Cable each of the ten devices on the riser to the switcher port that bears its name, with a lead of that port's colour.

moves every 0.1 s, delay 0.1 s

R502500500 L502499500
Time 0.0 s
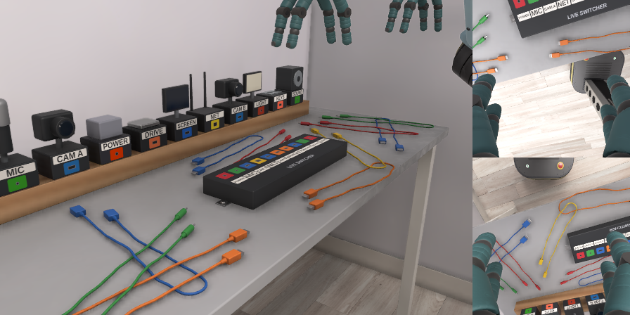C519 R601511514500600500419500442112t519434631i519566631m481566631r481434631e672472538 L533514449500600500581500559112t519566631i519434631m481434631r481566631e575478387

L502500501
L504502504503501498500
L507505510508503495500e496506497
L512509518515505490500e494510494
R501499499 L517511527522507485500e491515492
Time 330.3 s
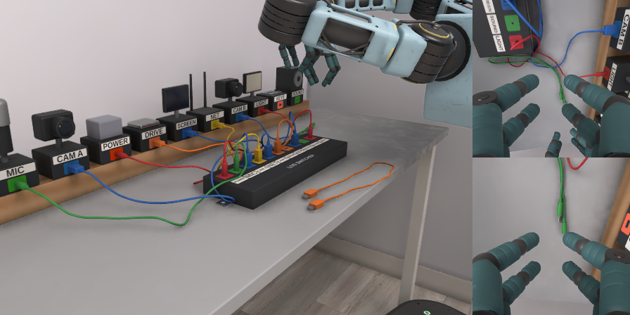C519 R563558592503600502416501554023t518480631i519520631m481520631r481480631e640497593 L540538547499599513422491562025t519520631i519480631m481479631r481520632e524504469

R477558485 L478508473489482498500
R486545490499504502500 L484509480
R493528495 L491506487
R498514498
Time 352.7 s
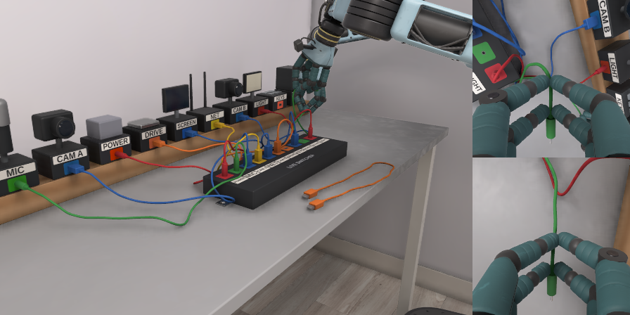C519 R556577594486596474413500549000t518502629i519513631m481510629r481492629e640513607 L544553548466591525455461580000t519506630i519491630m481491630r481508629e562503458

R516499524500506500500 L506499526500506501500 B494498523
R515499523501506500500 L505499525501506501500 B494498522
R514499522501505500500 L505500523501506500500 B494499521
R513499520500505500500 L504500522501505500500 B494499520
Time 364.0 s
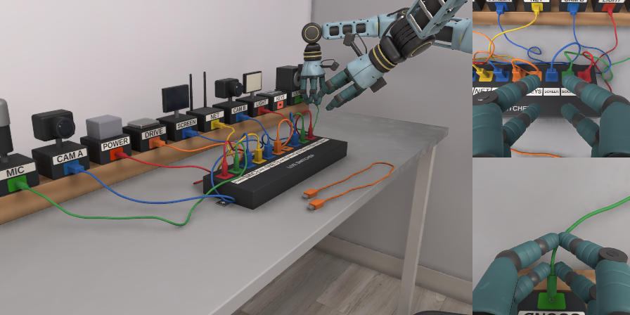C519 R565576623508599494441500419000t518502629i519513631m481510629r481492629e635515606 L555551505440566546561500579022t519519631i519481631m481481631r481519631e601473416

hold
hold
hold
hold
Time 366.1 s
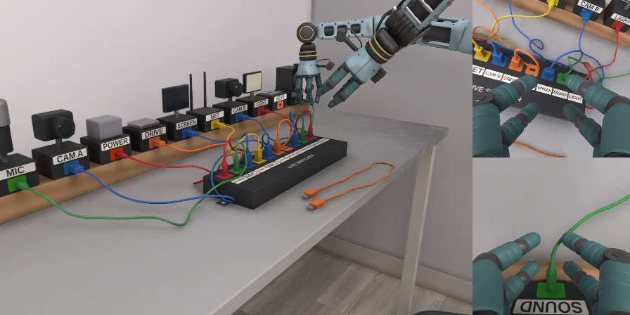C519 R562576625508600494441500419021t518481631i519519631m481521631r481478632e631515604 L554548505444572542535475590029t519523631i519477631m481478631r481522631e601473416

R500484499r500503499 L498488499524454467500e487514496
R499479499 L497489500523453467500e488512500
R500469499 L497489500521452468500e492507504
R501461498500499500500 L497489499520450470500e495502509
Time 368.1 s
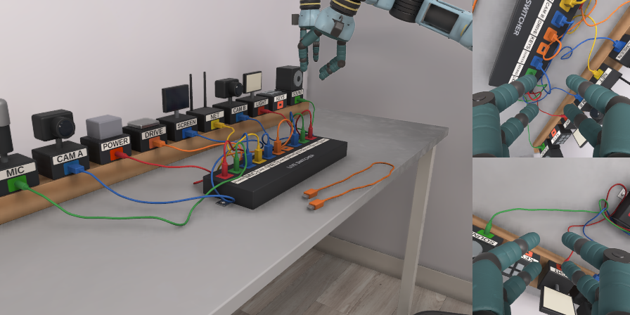C519 R554536589504600498486498401022t518481631i519519631m481519631r481481631e627499596 L544534503467591525408464511029t519523631i519477631m481478631r481522631e596477421

R496492473
R498495485
R500498494
hold
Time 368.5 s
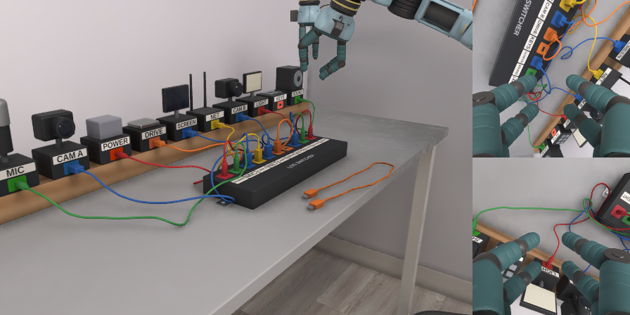C519 R552534581504600497486498401022t518481631i519519631m481519631r481481631e624496592 L544534503467591525408463511029t519523631i519477631m481478631r481522631e596476421

hold
B500500501
B499499509
B498498523
B496497540
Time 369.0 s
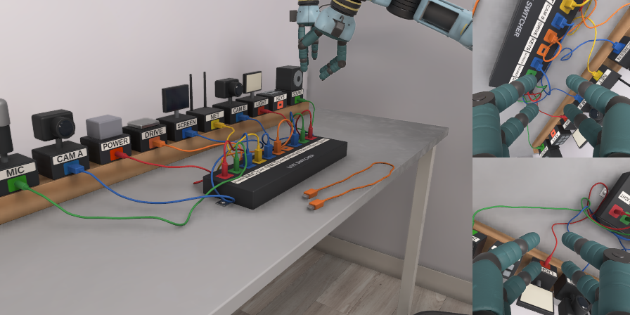C519 R551534579504600497487498401022t518481631i519519631m481519631r481481631e624496591 L544534501467591524407463510029t519523631i519477631m481478631r481522631e597476420

B494496555
B493495565
B493494570
B493494570
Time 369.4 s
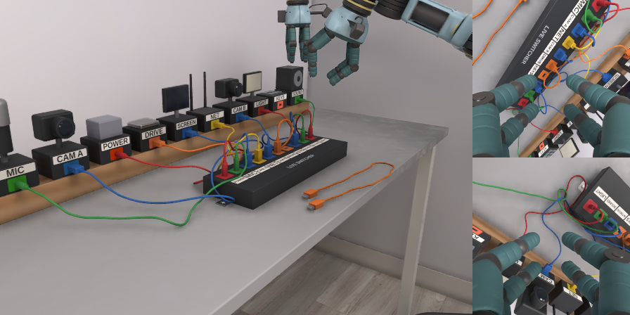C519 R540534559504600498503498400022t518481631i519519631m481519631r481481631e611496584 L546534481463591519407463494029t519523631i519477631m481478631r481522631e610476411

B494494566
B495495557
B496496544
B497498528
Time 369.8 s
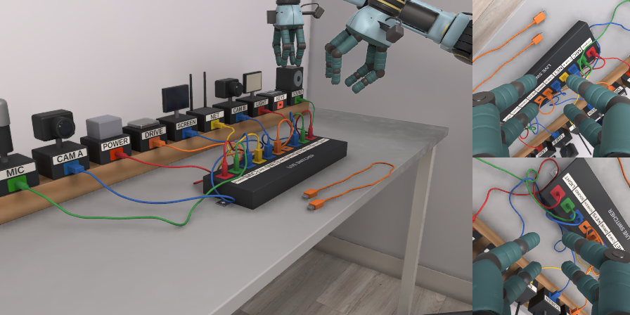C519 R532534533505600499523498403022t518481631i519519631m481519631r481481631e595496570 L552534458460591511410463477029t519523631i519477631m481478631r481522631e631476401

B498499512
hold
hold
hold
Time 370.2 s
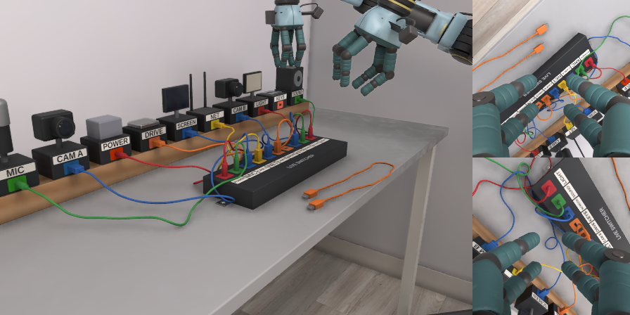C519 R532534530505600499525498403022t518481631i519519631m481519631r481481631e594496568 L554534456460591510410463475029t519523631i519477631m481478631r481522631e634476400

hold
hold
R503502491t500497500i500504500m500503500r500497500 L499510498501496499500
R505506480500499500500 L496522497503491497500
R507511466500496500500r500497500 L493532496508478493500
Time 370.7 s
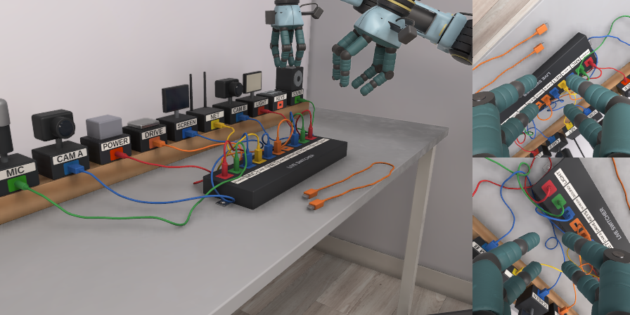C519 R532534530505600499525498403023t518480631i519519631m481520631r481481631e594496568 L553534456460591510411464474029t519523631i519477631m481478631r481522631e633476400

R509514456500493501500 L492536496512466489500e483509513
R510516449500489501500 L492536496515454487500e481510516
R511517447500486502500 L493535496515447485500e478515515
R511519446499483502500 L493533496514442485500e476520514
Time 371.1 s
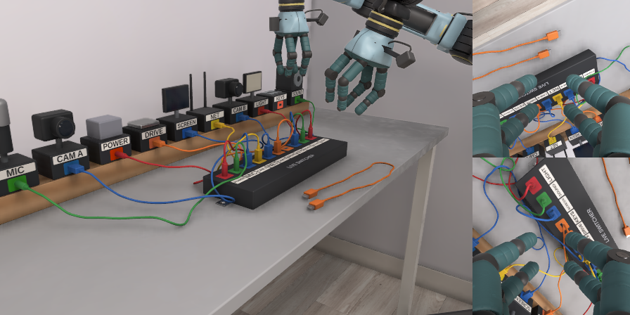C519 R533538518504600500530498405028t518478631i519522631m481522631r481478631e592497564 L551545455467594509420476445029t519523631i519477631m481478631r481522631e629479403

R511523447499482502500 L493532496513440484500e475524513
R510527449499481502500 L493531497511440485500e476525514
R510533453500481502500 L493531497509439485500e476527515
R509538459500482502500 L493532497507439486500e477529516
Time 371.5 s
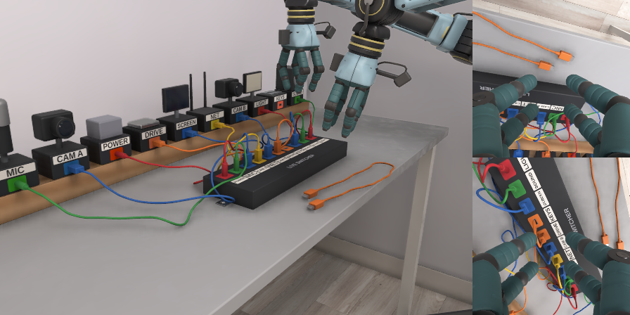C519 R536545502503600500548499412029t518478631i519523631m481522631r481478631e589499555 L549555453479598505467498406029t519523631i519477631m481478631r481522631e622485407

R508542466500484502500 L493533497505439486500e477532517
R506541475499487502500 L492535497503441488500
R504537482499491501500 L492535497501446489500e480536517
R503530489499495501500 L493534497500458492500
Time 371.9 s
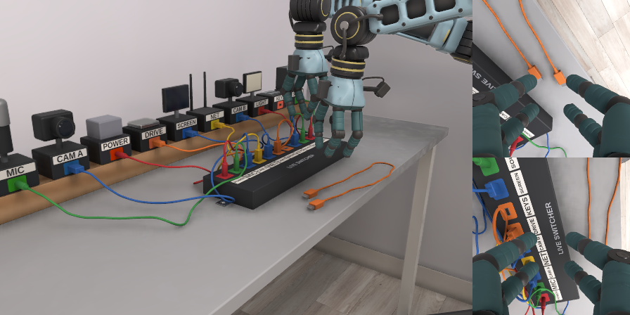C519 R538559489500600501564500423029t518478631i519523631m481522631r481478631e587505548 L546567452494600502539504408029t519523631i519477631m481478631r481522631e613497413

R503523493 L495529497499472495500
R503514496 L497520497499484497500
hold
hold
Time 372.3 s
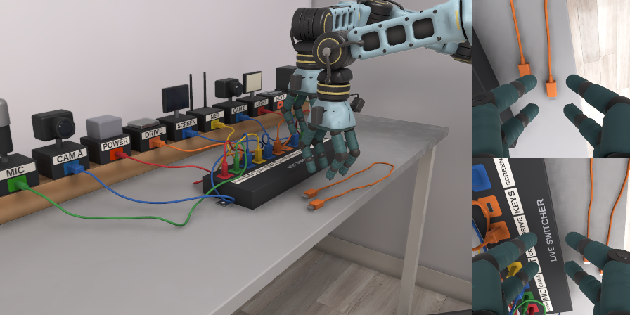C519 R539566487500600500566500425029t518478631i519523631m481522631r481478631e586507548 L544575451500600500565500424029t519523631i519477631m481478631r481522631e610503416

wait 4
R501500501
hold
hold
R501499501 L501512500500498501500
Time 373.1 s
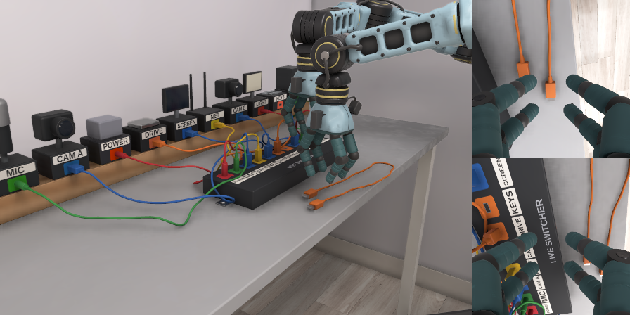C519 R539566487500600500566500425029t518478631i519523631m481522631r481478631e586508548 L544576451500600500567500425029t519523631i519477631m481478631r481522631e610504416

L502525500500496500500
L502534500500496500500
L502535500500497500500e495524500
L501529500
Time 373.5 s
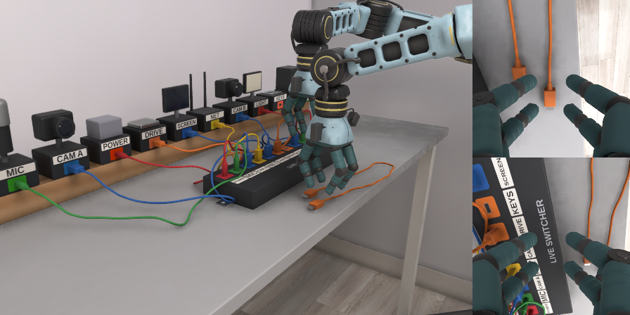C519 R539566487500600500566500425029t518478631i519523631m481522631r481478631e586508548 L544585451501600500569499428029t519523631i519477631m481478631r481522631e609508416

L501522500
L501513500
hold
hold
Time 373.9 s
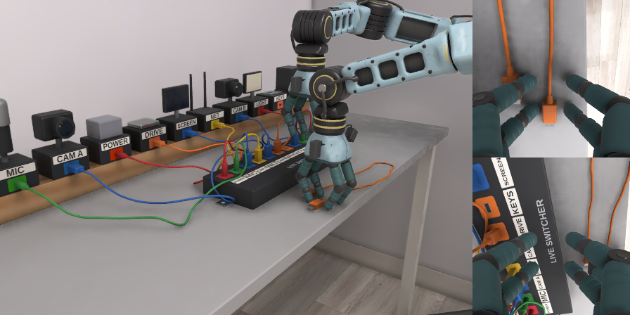C519 R539566487500600500566500425029t518478631i519523631m481522631r481478631e586508548 L544590451500600500570500428029t519523631i519477631m481478631r481522631e608512416

Lm500499500
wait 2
Lt500495500i500504500m500505500r500495500
hold
Lt500495500i500504500r500495500
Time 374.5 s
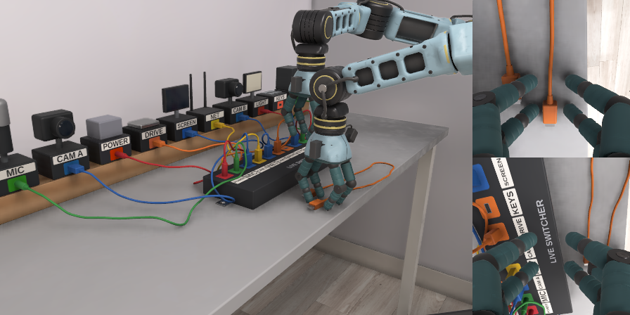C519 R539566487500600500566500425029t518478631i519523631m481522631r481478631e586508548 L544590451500600500570500428023t519519631i519480631m481480631r481520631e608512416

Lt500495500i500504500m500505500r500495500
Lt500495500i500504500m500505500r500495500
Lt500495500i500504500m500505500r500495500
Lt500495500i500504500m500505500r500495500
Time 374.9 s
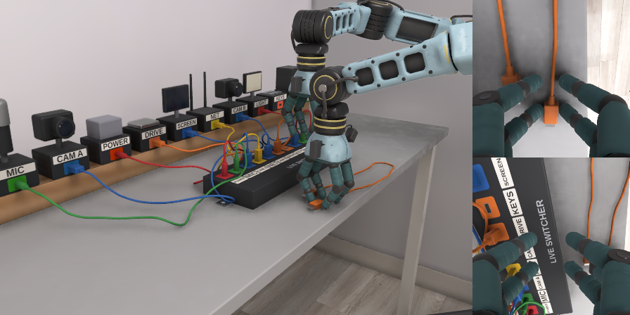C519 R539566487500600500566500425029t518478631i519523631m481522631r481478631e586508548 L544590451500600500570500428015t519514631i519484631m481484631r481516631e608512416

Lt500495500i500504500m500501500r500499500
Lt500495500i500504500
Lt500495500i500504500
Lt500495500i500504500
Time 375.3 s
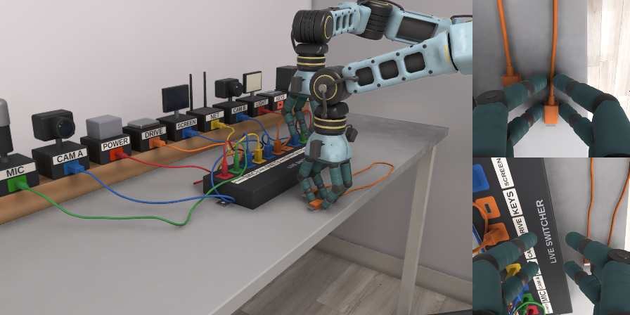C519 R539566487500600500566500425029t518478631i519523631m481522631r481478631e586508548 L544590451500600499570500428004t519508631i519488631m481485631r481516632e608512416

Lt500495500i500504501
Lt500495500i500504500
Lt500494500i500506500
R500500500 Li500507499
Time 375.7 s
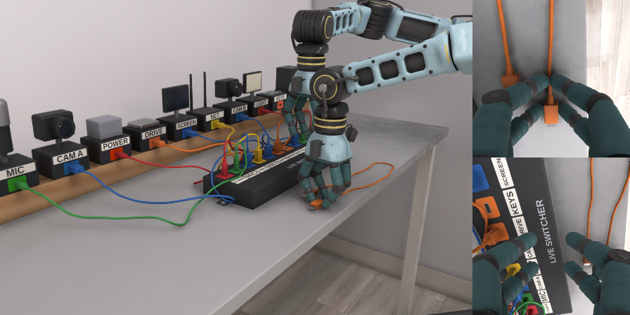C519 R539566487500600500566500425029t518478631i519523631m481522631r481478631e586508548 L544590451500600500570500428000t519505632i519490632m481484632r481516632e608512416

Lt500497499i500508499
Lt500484491i500523488m500521491r500479491
Lt500472481i500539471m500538476r500462476
Lt500463471i500547454m500547461r500453461
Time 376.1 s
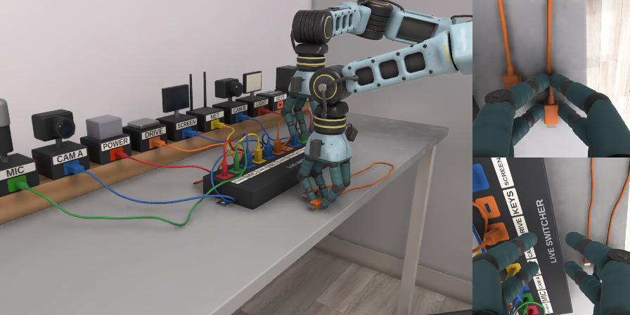C519 R539566487500600500566500425029t518478631i519523631m481522631r481478631e586508548 L544590451500600500570500428000t519505633i519491633m481486631r481514631e608512416

hold
hold
Lt500466473i500545457
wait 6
L501499500
L501496500
L505488499
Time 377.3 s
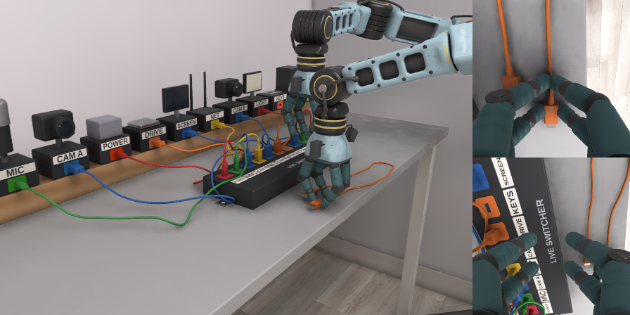C519 R539566487500600500566500425029t518478631i519523631m481522631r481478631e586508548 L544590451500600500570500428000t519503631i519493631m481487631r481513631e608512416

L511479497
L525473493
L542474487
R503503493e500499491 L556479483e527465456
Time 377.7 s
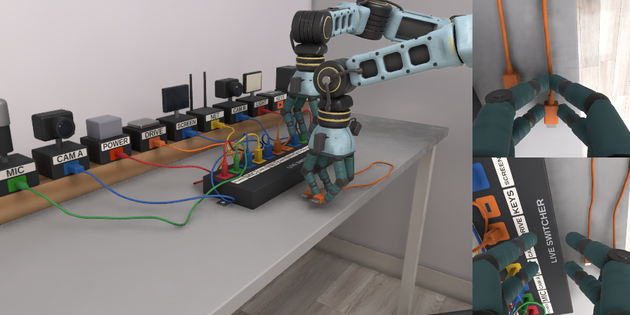C519 R539566487500600500566500425029t518478631i519523631m481522631r481478631e586508548 L546586450500600500570500428000t519503631i519493632m481487631r481513631e610508413

R505509480 L563484481e531467455
R508516464 L560488482e530473461
R511522450 L551492485e526482469
R511524447 L537495490e518489480
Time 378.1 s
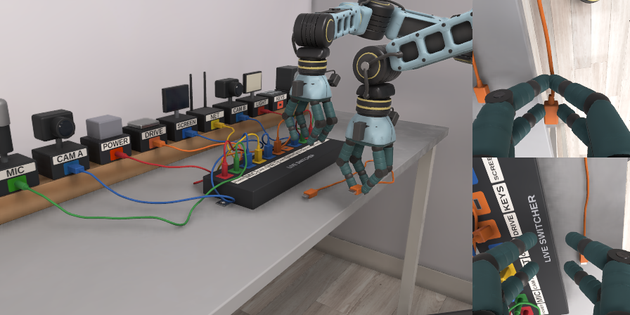C519 R540568482500600500566500425029t518478631i519523631m481522631r481478631e586508543 L563580445499600500570501428000t519503631i519493632m481487631r481513631e619497399

R511522452 L522497494
R508516465
hold
hold
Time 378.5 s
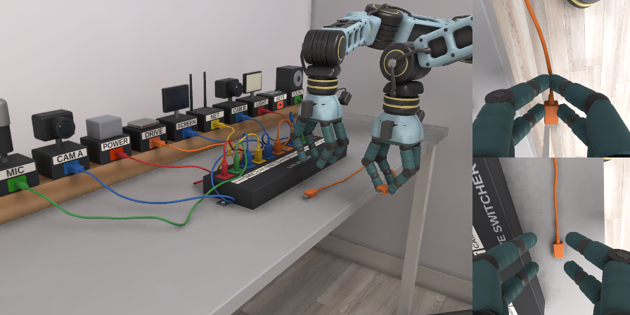C519 R543575467500600500566500425029t518478631i519523631m481522631r481478631e587513529 L572579442499600500570500428000t519503631i519493632m481487631r481513631e624494393

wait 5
L501500501
hold
hold
R500512502500496500500
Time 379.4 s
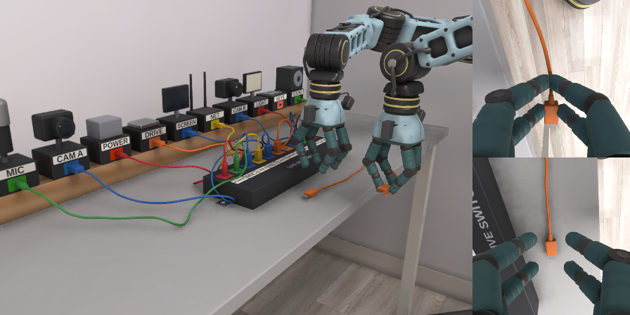C519 R543576465500600500566500425029t518478631i519523631m481522631r481478631e587514527 L573579442500600500570500428000t519503631i519493632m481487631r481513631e624494394

R500524502500493500500
R500534502500492500500
R501534502
R501529501
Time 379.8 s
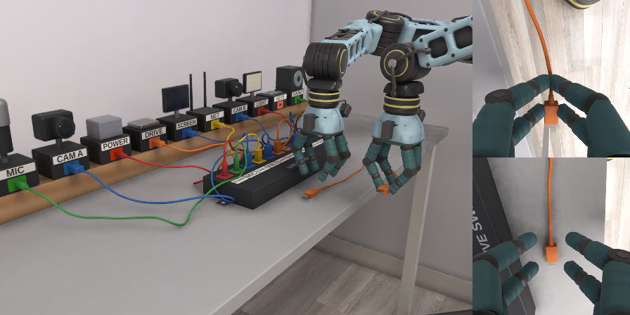C519 R543582465500600500570500429029t518478631i519523631m481522631r481478631e587517527 L573579442500600500570500428000t519503631i519493632m481487631r481513631e624494394

R502522501 L501499501
R501513501
hold
hold
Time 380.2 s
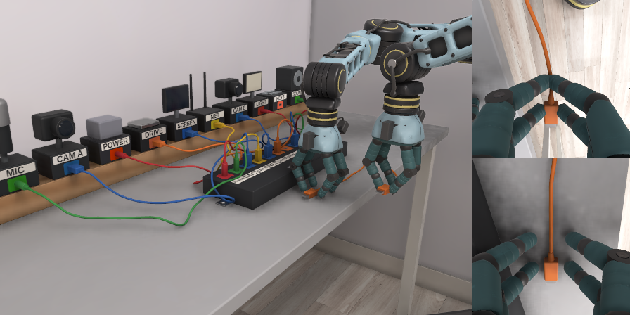C519 R543590465500600500572500430029t518478631i519523631m481522631r481478631e587521527 L573579442500600500570500428000t519503631i519493632m481487631r481513631e624494394

hold
Rt500506500i500495500m500495500r500504500
hold
Ri500495500m500494500r500504500
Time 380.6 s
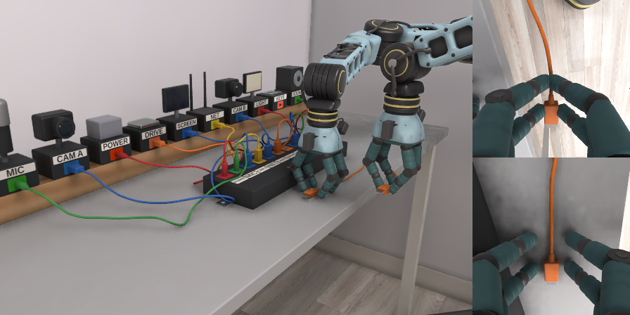C519 R543590465500600500572500430022t518481631i519520631m481520631r481480631e587521526 L573579443500600500570500428000t519502631i519493632m481487631r481513631e624494394

Rt500506500i500495500m500494500r500504500
Rt500506500i500495500m500494500r500504500
Rt500506500i500495500m500494500r500504500
Rt500506500i500495500m500494500r500504500
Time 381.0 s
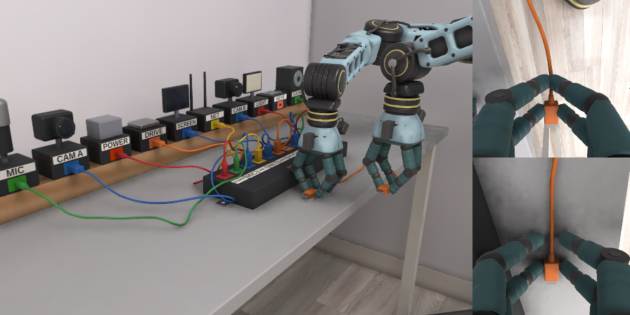C519 R543590465500600500572500430012t518486632i519515631m481516631r481484631e587521526 L573579443500600500570500428000t519502631i519493632m481487631r481513631e624494394

Rt500506499i500495500m500499499r500499500
Rt500506500i500495500r500499500
Rt500505500i500495500
R501501501t500505500i500495500
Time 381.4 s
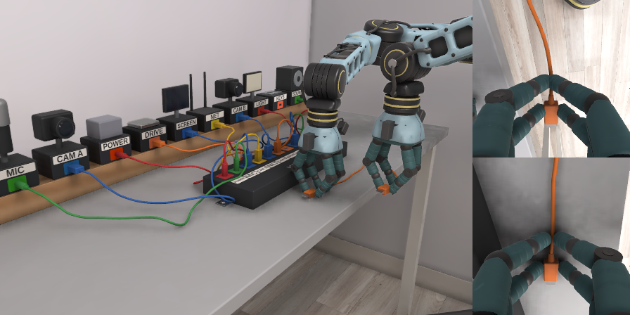C519 R543590465500600500572500430001t518493631i519510631m481515631r481483631e587521527 L573579443500600500570500428000t519502631i519493632m481487631r481513631e624494394

Rt500506500i500494500
Rt500506499i500493499
Rt500508496i500488495m500491497r500510497
Rt500522487i500469480m500471485r500530485
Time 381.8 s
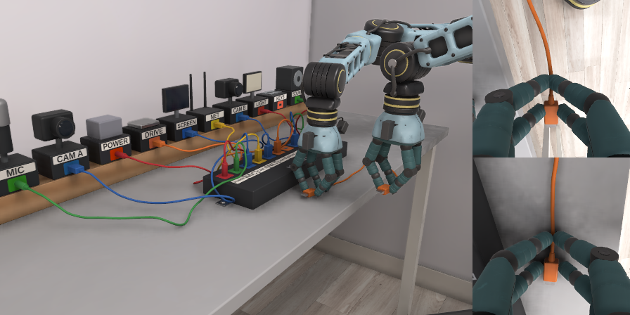C519 R543590465500600500572500430000t518494633i519510633m481515631r481483631e587521526 L573579443500600500570500428000t519502631i519493632m481487631r481513631e624494394

Rt500532476i500456462m500458469r500543469
Rt500535472i500453455m500455462r500545462
Rt500534473
Rt500532475i500455457m500455463r500544463
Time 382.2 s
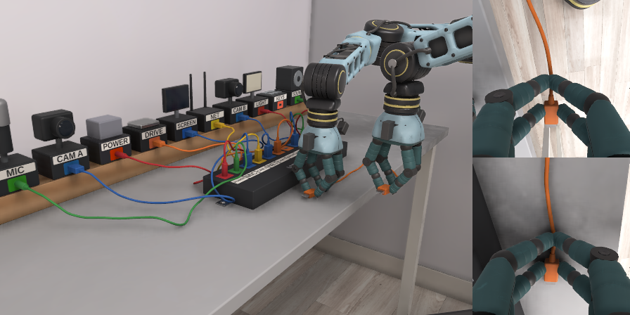C519 R543590465500600500572500430000t518498630i519507631m481513630r481487630e587522526 L573579442500600500570500428000t519502631i519493632m481487631r481513631e624494394

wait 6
R501497501
R501492501
R501482501
R501472501e500485499
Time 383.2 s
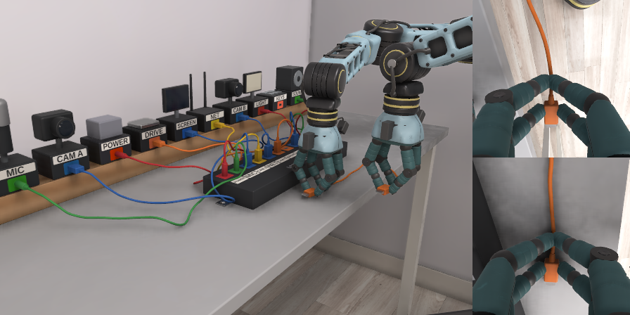C519 R543589465500600500572500430000t518498630i519507631m481513630r481487630e587521527 L573579442500600500570500428000t519502631i519493632m481487631r481513631e624494394

R501466501
R501466501
R501475501
hold
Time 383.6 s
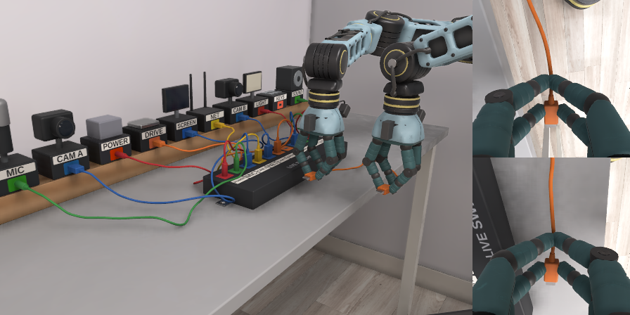C519 R543580465500600500572500430000t518498630i519507631m481513630r481487630e587516527 L573579443500600500570500428000t519502631i519493632m481487631r481513631e624494394

hold
hold
hold
hold
R507487512500501500500 L497485505501498502500
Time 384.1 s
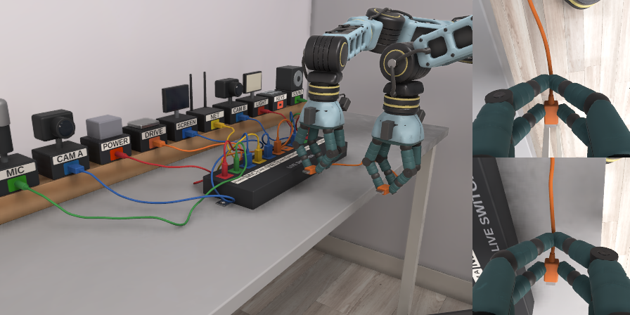C519 R543577465500600500572500430000t518498630i519507631m481513630r481487630e587515527 L573579443500600500570500428000t519502631i519493632m481487631r481513631e624494394

R513473525500504500500 L493468510503495504500
R520457540500509500500e497469551 L489449516507488508500
R526447550500515499500e502464560 L487436520512482512500
R529441556500520499500e508462563 L486429522517476515500
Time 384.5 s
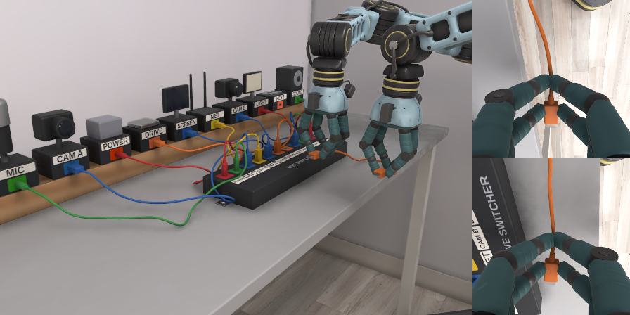C519 R546569472499600500568500427000t518498630i519507631m481513630r481487630e586510536 L570569445495600504574506434000t519502631i519493632m481487631r481513631e625492393

R530439557501524498500 L485425522522472518500
R530438558501528498500 L485425521527468518500i500545456e531481484
R530438557501530497500 L485425521531466518500e532484484
R530438558501532498500 L484426523536466517500e531487485
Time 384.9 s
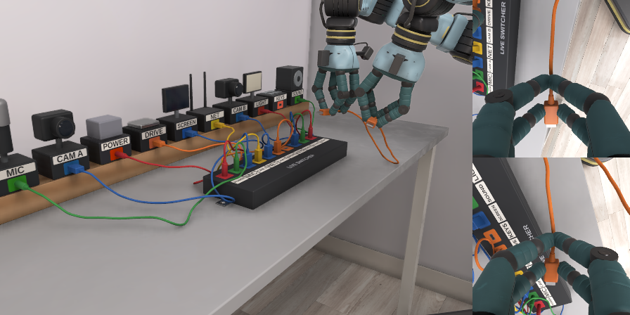C519 R555550490500600500547500412000t518498630i519507631m481513630r481487630e589498556 L564546453473594522587534463000t519502631i519493632m481487631r481513631e634485389

R529438558501534498500 L482429526540466516500e526490488
R529439559502535498500 L476436532544468515500e517491495
R527441558502534497500 L471444537546471513500e508488505
R522452553502529497500 L470461538542477510500
